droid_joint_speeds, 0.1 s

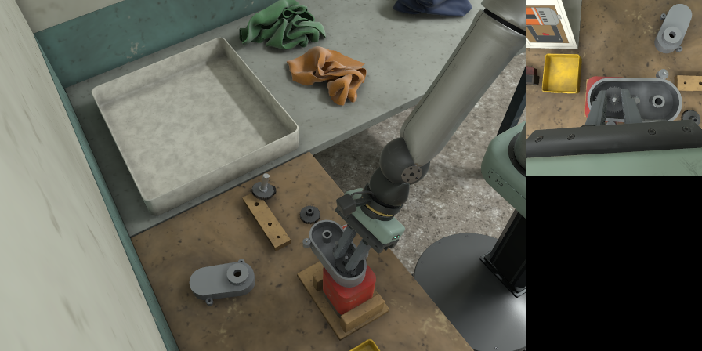R joints 11 21 9 125 23 6 147, 550 -10 163, 49 6 -87, 12 -99 0, 21. Torso joints 540. Camera 832 335 987, -23 -57 -79, -87 48 -9

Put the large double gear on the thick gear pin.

[-0.14, -0.14, -0.16, -0.03, -0.01, 0.17, 0.05, 0.81, 0.000]
